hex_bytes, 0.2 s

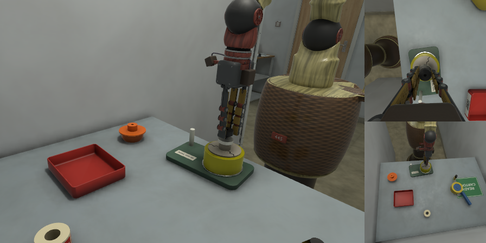R 137 262 620, 0 100 0, -69 0 -72, 33. Base. Camera 396, 2 37 93, 100 -6 0

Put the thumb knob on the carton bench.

8008008007FF8037BAD1F800800800
